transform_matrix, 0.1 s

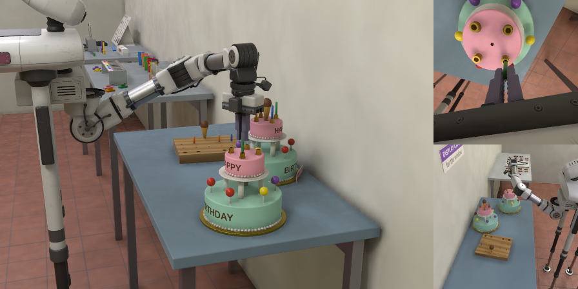R 642 -385 268, 1 0 -100, 56 -83 0, 7. Base. Camera 147 -1759 709, 28 91 -30, 96 -29 0
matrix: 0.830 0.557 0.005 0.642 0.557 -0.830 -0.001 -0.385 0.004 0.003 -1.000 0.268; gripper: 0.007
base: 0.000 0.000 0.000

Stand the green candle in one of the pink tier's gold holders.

matrix: 0.830 0.558 0.005 0.642 0.558 -0.830 -0.001 -0.384 0.004 0.004 -1.000 0.264; gripper: 0.000
